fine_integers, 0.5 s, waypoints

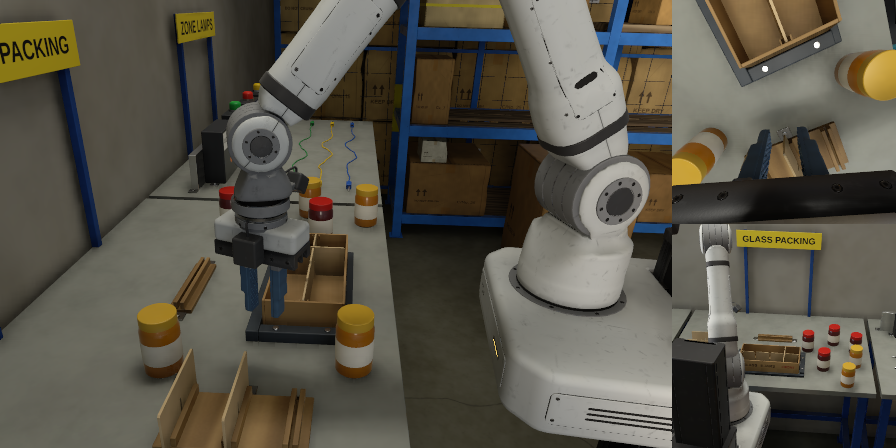R 486 163 113, 1 0 -100, -98 21 -1, 28. Base. Camera 313 702 479, 13 -90 -41, -99 -16 2
48559,16340,11280,-19733,24420,-102,2777,0,0,0

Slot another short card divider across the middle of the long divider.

49516,24328,9886,-23520,20729,-20,2777,19,0,0
